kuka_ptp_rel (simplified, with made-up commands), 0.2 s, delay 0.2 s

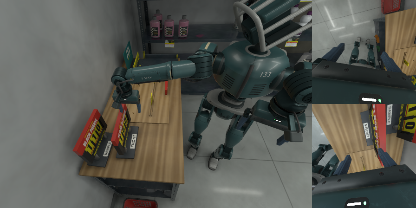R joints 119 -13 110 85 60 80 89, 464 -440 300, 0 0 -100, 44 -90 0, 80. L joints 128 26 -99 93 -55 97 -113, 409 79 419, 0 0 -100, 0 -100 0, 110. Torso joints 479. Base. Camera 772 -80 863, -54 -36 -76, -50 87 -5

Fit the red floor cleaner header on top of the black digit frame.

END
